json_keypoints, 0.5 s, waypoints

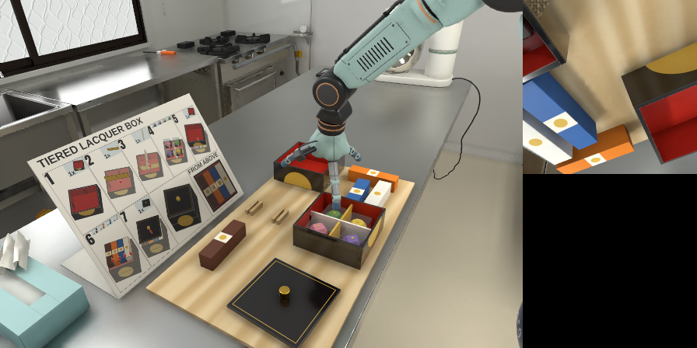R 461 -212 77, 8 -17 -98, 41 -89 19, 142, tips 0 -109 127, 95 55 129, -96 56 129. Base. Camera 317 576 553, 32 -80 -50, -94 -35 -4
{"arm": {"points": [452.0, -191.3, 194.6, 428.3, -139.5, 61.5, 494.1, -284.5, 92.1], "thumb": [0.0, -109.0, 127.0], "index": [95.0, 54.8, 129.0], "middle": [-95.7, 55.5, 128.7]}, "base": [0.0, 0.0, 0.000]}

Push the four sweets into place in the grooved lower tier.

{"arm": {"points": [455.3, -197.1, 182.3, 431.1, -144.3, 49.7, 497.2, -289.4, 78.9], "thumb": [0.0, -108.9, 127.1], "index": [95.1, 54.9, 128.9], "middle": [-95.6, 55.6, 128.8]}, "base": [-0.3, -0.4, 0.000]}
